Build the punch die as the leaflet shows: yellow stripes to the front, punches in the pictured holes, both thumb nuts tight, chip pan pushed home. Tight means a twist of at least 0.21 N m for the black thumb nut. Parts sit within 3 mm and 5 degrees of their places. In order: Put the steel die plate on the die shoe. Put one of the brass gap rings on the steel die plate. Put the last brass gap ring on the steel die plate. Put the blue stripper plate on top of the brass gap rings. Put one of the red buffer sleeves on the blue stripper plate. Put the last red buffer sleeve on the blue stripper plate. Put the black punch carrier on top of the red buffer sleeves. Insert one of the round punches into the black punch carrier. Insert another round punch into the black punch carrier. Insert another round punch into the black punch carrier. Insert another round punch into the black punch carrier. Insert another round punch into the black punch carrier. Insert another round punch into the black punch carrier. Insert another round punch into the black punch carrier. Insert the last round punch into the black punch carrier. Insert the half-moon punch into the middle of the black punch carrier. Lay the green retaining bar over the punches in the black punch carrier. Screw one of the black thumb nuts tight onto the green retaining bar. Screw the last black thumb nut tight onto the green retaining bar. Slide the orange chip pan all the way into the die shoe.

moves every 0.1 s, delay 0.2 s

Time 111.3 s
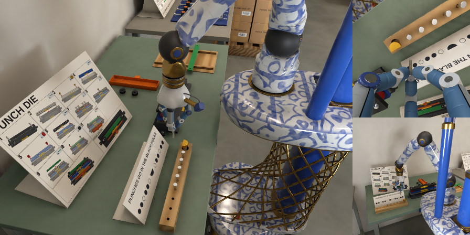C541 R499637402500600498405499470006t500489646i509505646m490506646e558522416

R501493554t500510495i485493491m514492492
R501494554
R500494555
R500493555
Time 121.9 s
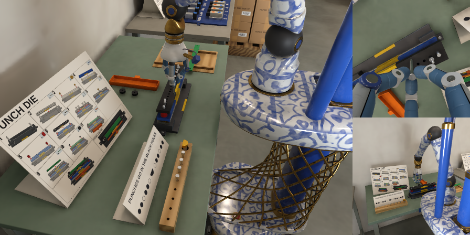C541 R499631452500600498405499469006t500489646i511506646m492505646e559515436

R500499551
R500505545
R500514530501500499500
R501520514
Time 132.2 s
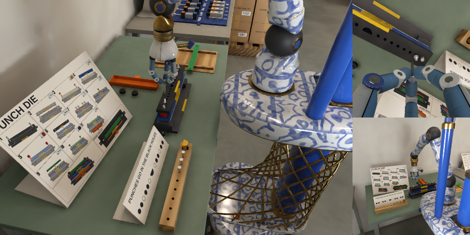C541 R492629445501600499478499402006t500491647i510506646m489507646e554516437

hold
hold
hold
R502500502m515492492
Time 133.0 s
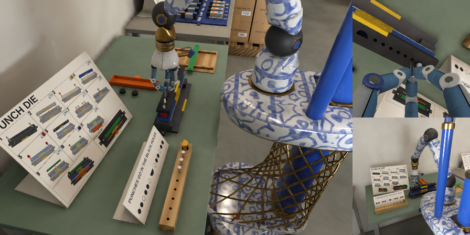C541 R492636446499600499479499402006t500492646i510506646m488507646e551518436

R500506500e496503495
R500504500
hold
hold
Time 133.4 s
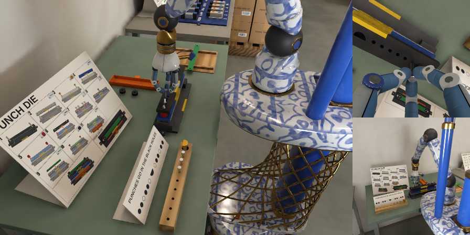C541 R492638446498600499479498402006t500492646i510506646m488507646e550519435

hold
R500510500
R500519500
R500521501
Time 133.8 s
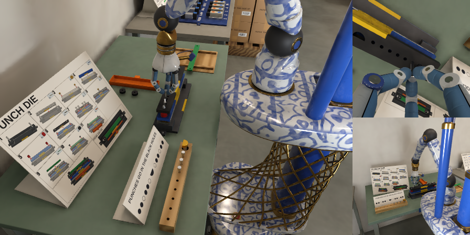C541 R492639446498600499479498402006t500492646i510506646m488507646e550519435

R501517500499500501500i485492491m516492491
R501509500
hold
hold
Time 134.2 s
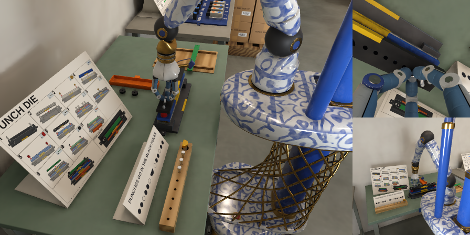C541 R492647446498600498479498402006t500492646i510506646m489507646e544522434

hold
R500501500t500506497i492496496m508495496
Rt500499500i499500500m501500500
Ri501500500m499500500
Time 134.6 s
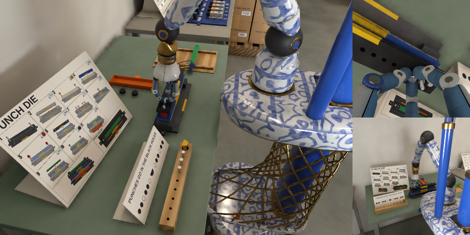C541 R493648446497600498479498402006t500492646i510506647m489508646e544522434

R500498500t500499500i501501500m499501500
R500488500t500499499i502501499m498501499
R500478497500502500500t500498499i502501499m498502499
R503483480500509500500t500490500i507504500m493504500
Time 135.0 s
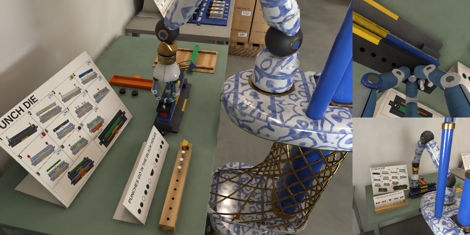C541 R493647446498600498479498402010t500490647i512507647m487508647e544522434

R506494461500517499500t500485500i511506500m488506500
R507502452500521499500t500486500i510506500e510503473
R507505450500522499500i507504500m494502500e508506470
R508506450499522499500m499500500e508507471
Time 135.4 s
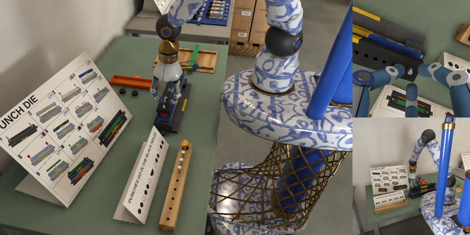C541 R494642434498600499462498408029t500478646i519511647m479513646e550520431

R508507450499523499500
R508506450499523500500
R508506449499522500500
R508506449499522499500
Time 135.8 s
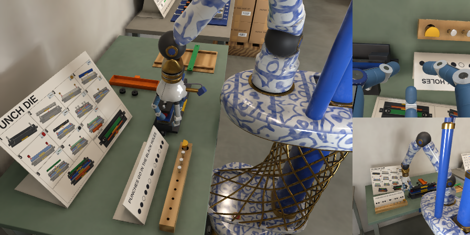C541 R498644413499600499433499426039t500473646i524514647m476514646e554523418

R507507450499523499500
R507508451499523500500
R507510455499520500500e511519471
R506515469499514500500e505518476
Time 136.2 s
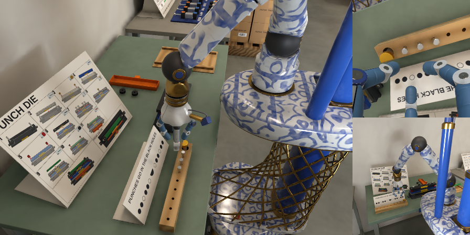C541 R501647390500600500412500453039t500473646i524514647m476514646e558528405

R503519485500507500500
R501513496
R500504499
R500500500499500500500
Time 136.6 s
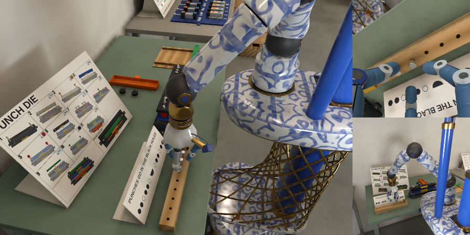C541 R503654379501600501405501470039t500473646i524514647m476514646e561536395

hold
R499498502
R499490506500498500500
R498482512500494500500
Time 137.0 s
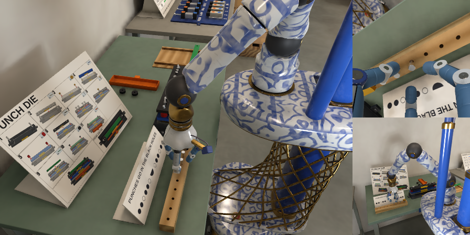C541 R503654379501600500405500470039t500473646i524514647m476514646e560537394

R496482526500488500500
R493486541500482500500
R492489547500479500500
R492489548501479500500
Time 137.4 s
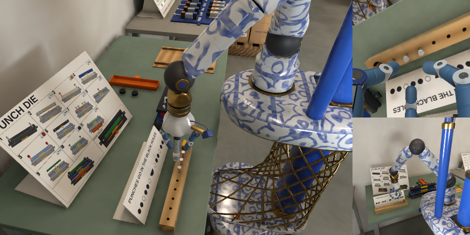C541 R502648387500600499410500457039t500473646i524514647m476514646e560531400

R492488547501479500500e494488526
R492488548501478499500e494489526
R492488548501479499500e494490526
R492488548501479500500
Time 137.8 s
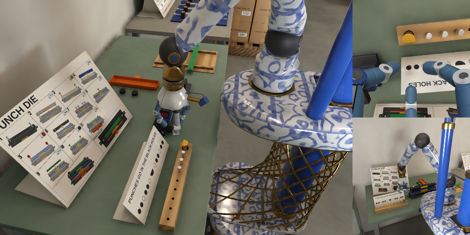C541 R498643408500600499428499430039t500473646i524514647m476514646e556524413

R493489547501479500500
R492489547501479500500
R492490547501479500500
R493493544501480500500
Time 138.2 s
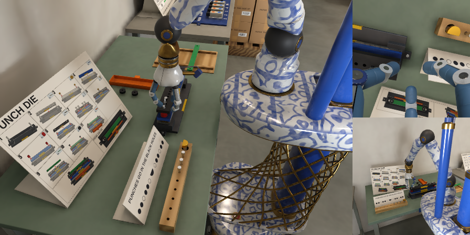C541 R495638429500600499454499411039t500473646i524514647m476514646e554520426

R495504531501486500500
R497513516501493500500e487506499
R499511505
hold
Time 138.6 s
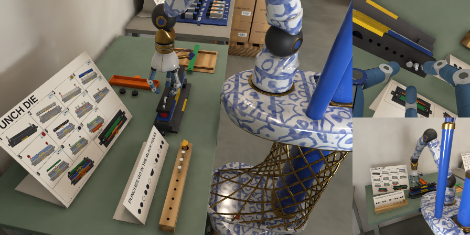C541 R492638445500600499478499403039t500473646i524514647m476514646e550519434

R501500501500500500500
hold
hold
R500503499t500502500i498499500m502499500
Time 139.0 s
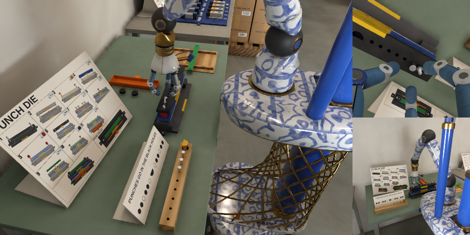C541 R492639446500600499479499402039t500473646i524514647m476514646e548520433

R500508499t500504500i496497500m504498500
R500512500
R500513500t500504500i496497500m504498500
R501511500t500504500i495498500m504498500
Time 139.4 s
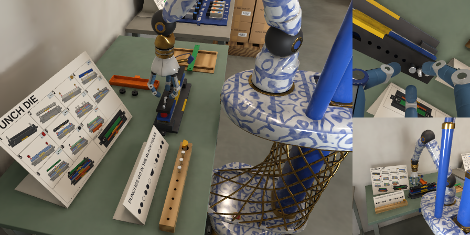C541 R492642445500600499479499402034t500475646i522512647m478512646e547521433

R500508500499500500500t500504500i495498500
R500504500t500504500i495498500m504498500
R500501500500500500500t500504500i495497500m504498500
Rt500504500i496497500m504498500
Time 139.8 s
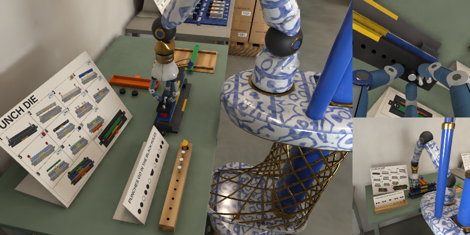C541 R492646445500600499479499402024t500480646i516510647m482510646e543523433

Rt500504500i495497500m504498500
Rt500504500i495497499m504498500
R500499501t500504500i495497499m504498500
R500498501t500504500i495497499m504497500
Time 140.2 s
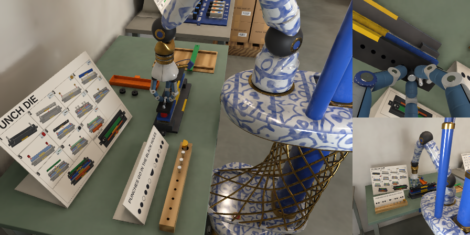C541 R492646445500600499479499402013t500485646i512507647m487508646e543523433

R500497500t500499500i499500500m502499500
Rt500504498i494497497m505497497
Rt500508495i489494493m511494493
hold
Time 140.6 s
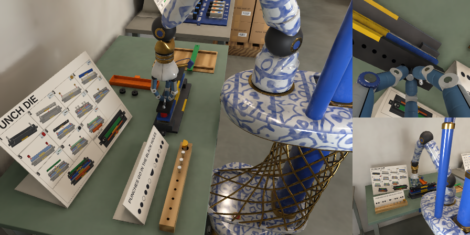C541 R492646445500600499479499402010t500486647i510506647m488507647e544523433

Ri490494494
Rt500507497m509494495
R501503500
R501506499
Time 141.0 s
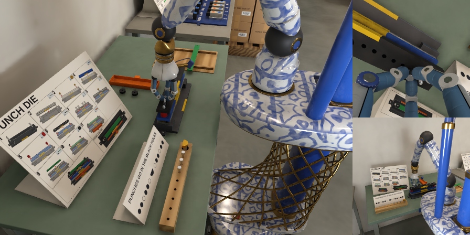C541 R492646445500600499479499402007t500487646i508505646m490506646e544523433

R501505499500500501500
Rt500508496m510495494
Rt500509495i489494493m511494493
Rt500510495i488493492m513493492
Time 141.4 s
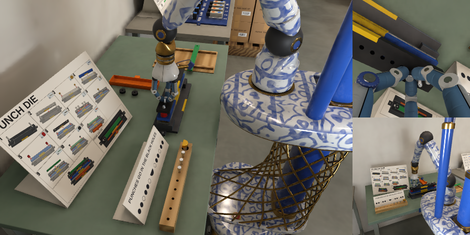C541 R492647445499600499479499402007t500487646i508504646m490506646e543523433

Rt500510495i487492492m513492492
R499503500
R498504500
R499504499
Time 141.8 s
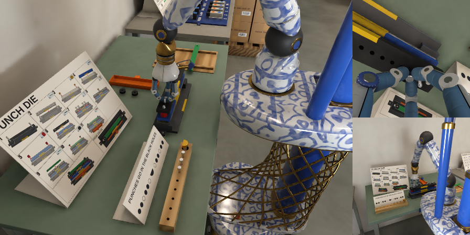C541 R492647445499600499479499402006t500488645i508504645m490506645e543523433

R500503498
R502503498
R503504499
R503503500
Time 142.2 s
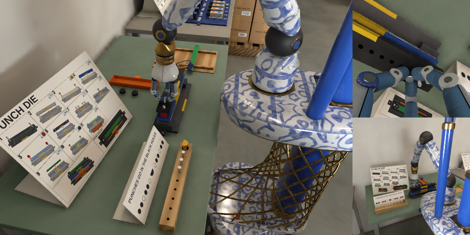C541 R492647444499600499479499402006t500488645i508504645m490506645e543523432

R502503502
R500503502t500509496i490494494m511494494
R499500502t500507497i492495495m509495496
R499500500
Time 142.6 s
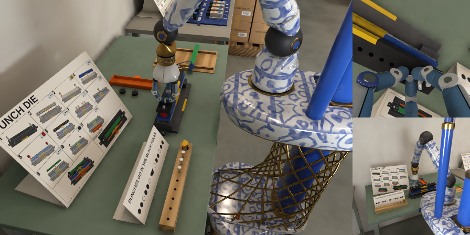C541 R493648445500600499479499402006t500488646i508504646m490506645e543523433

R499500499
hold
hold
Rt500506497i494496496m507496496
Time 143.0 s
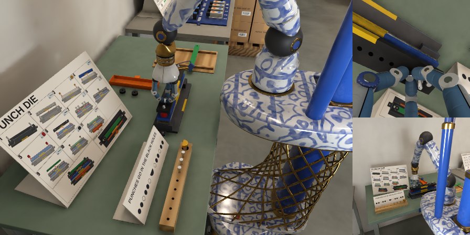C541 R492648445500600499479499402007t500487646i508505646m489506646e543523433

Rt500502499i498499499m502499499
Rt500499500i501500500m499500500
Rt500499500i501501500m499501500
Rt500498500i501501500m498501500
Rt500498500i502501500m498501500
Rt500494500i506504500m495503500
Rt500489500i512507500m491505500
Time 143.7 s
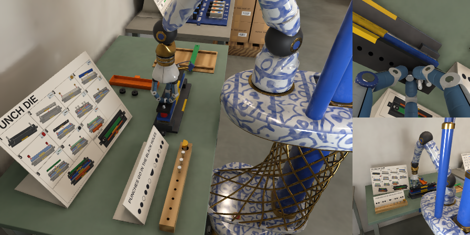C541 R492648445500600499479499402011t500485646i510506646m488507646e543523433

Rt500489500i512507500m490506500
hold
hold
hold
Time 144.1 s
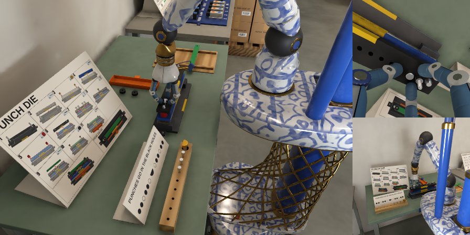C541 R492648445500600499479499402030t500475646i519511646m480511646e543523433

hold
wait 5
R500498500
R500488499
R501478496500502500500
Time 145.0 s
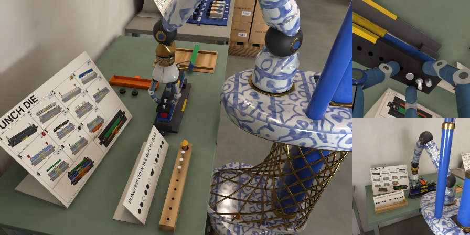C541 R492648445500600499479499402039t500472646i523514646m476514646e543523433

R503480482500509500500
R505489465500516500500e515497482
R507499454500520499500e512502475
R508505450500522499500e509506473
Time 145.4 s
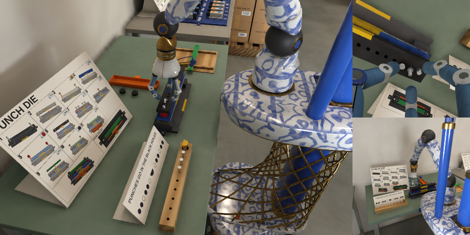C541 R493641439499600499470499405039t500472646i523514646m476514646e548520432

R507508451500523500500e508507473
R508508450499523500500e508508472
R508508450499522500500
R508507449499523500500
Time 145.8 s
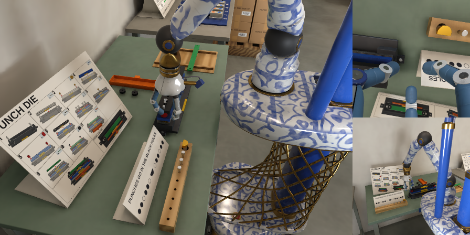C541 R496643418500600500440500420039t500472646i523514646m476514646e553522420

R508507449499523500500
R509508450499523500500
R508509451499522500500
R507511455499520500500e511519471
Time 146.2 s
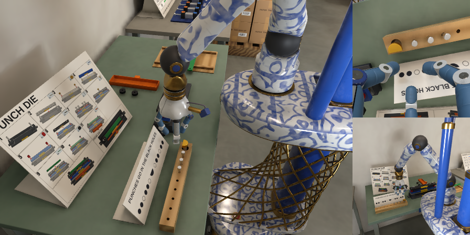C541 R500646396500600500416500445039t500472646i523514646m476514646e557527407

R505516470499514500500e505518477
R503519485499507500500e498513487
R501513495e496507495
Re498501499
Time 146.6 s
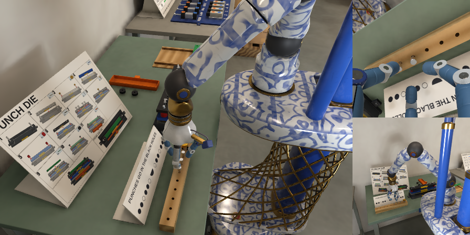C541 R503652379501600500405501469039t500472646i523514646m476514646e561535395

R500499501500500501500
hold
R500500500500500500500
R500501500t500502500i498499500m502499500
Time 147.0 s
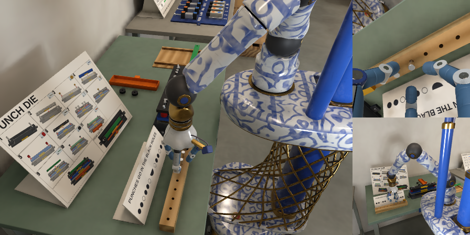C541 R503654379500600500405500470039t500472646i523514646m476514646e561537394

R500504501t500504500i497498500m504498500
R500507501i497498500
R500510500500501500500t500504500i497498500m504498500
R500512500t500504500i497498500m504498500
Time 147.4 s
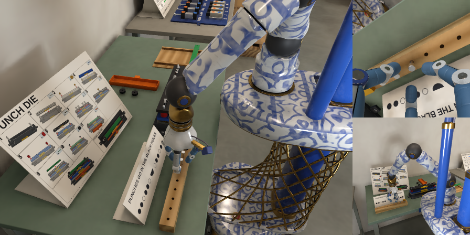C541 R503655379500600500405500470034t500475646i522512646m478513646e560537394

R500511501t500504500i496498500m504498500
R500509500t500504500m504497500
Rt500504500i496498500m504497500
R500501500t500504500i496498500m504497500
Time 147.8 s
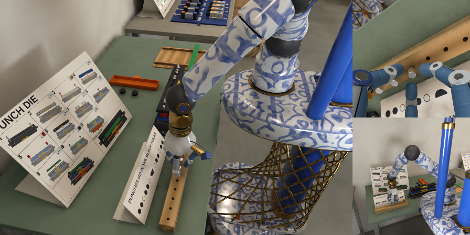C541 R503660379500600500404500470025t500480646i518510646m483510646e558540392

Rt500504500m504498500
Rt500504500i496498500m504498500
Rt500504500i496498500m504498500
R500498500t500504500i496498500m504497500
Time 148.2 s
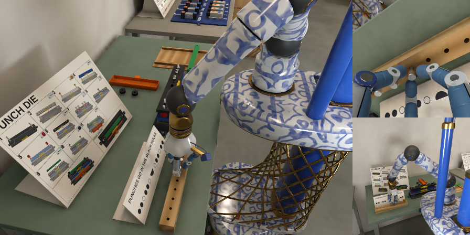C541 R503661379500600500404500470015t500485646i514508646m487507647e558540392

R500489500t500504500i496498500m504497500
R500478500t500501500i498499499m503498499
R500471501t500505497i492495495m508496495
R499467504500498500500t500510494i487492491m514493490
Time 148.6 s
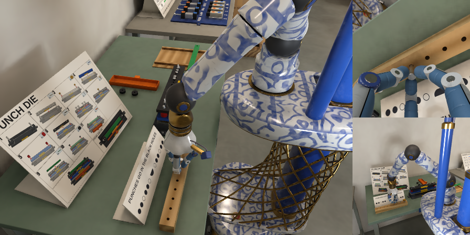C541 R503658379500600500404500470009t500488647i512507647m490506648e558539392

R497466516500493500500t500511493i486492491m515492490
R496468530500487500500t500511494m513492491
R494475541501483500500e500480528
R493483548501480499500t500510495e497484527
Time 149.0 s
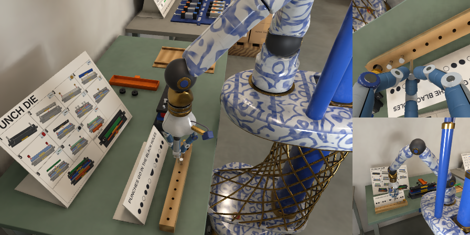C541 R502644384500600499407500463006t500489646i511506646m491505646e562531399

R493487550501479499500m513493492
R492487551501479500500
R493486551501478500500
R493486551501478500500
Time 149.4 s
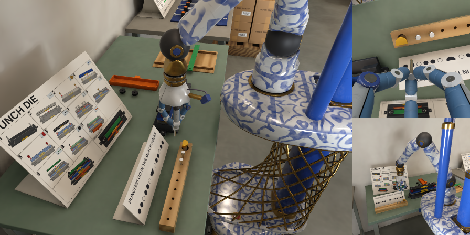C541 R499636404500600499422499437006t500489646i510506646m491505646e561523413

R492487551501478500500
R493487550501479499500e497494522
R493487550501479499500e497495519
R493490550501479500500
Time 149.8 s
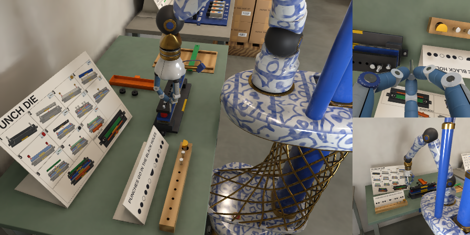C541 R496630426500600498447499415006t500489646i510506646m491505646e560517427

R494501543501482500500
R495513534501486500500
R497521520501491500500
R499522508
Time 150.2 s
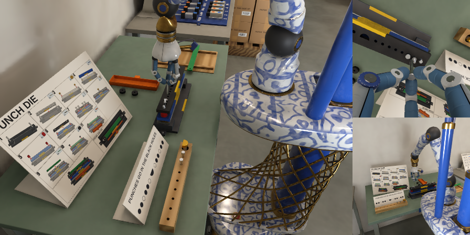C541 R493628446500600498473498404006t500489646i510506646m491505646e557516435

R500514502
hold
hold
hold
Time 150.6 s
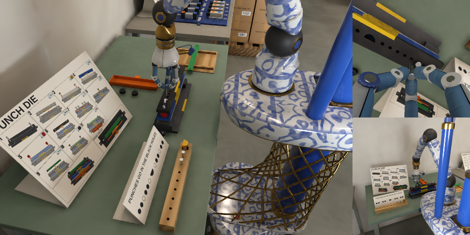C541 R493636449500600499479499402006t500489646i510506646m491505646e550519434

R500500499
R500501499501500499500
R500502500
R499504500
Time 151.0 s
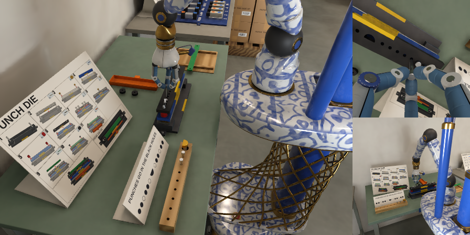C541 R493636449500600499479499402006t500489646i510506646m491505646e550519434

R500506500
R500506500
R500503500
R500501500
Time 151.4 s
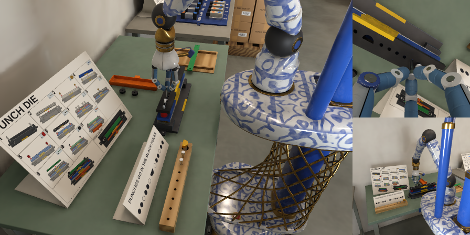C541 R493638449501600500479500402006t500489646i510506646m491505646e549520433

hold
Ri487491492m512492493
R500501500
R500510500
R501519501e488508495
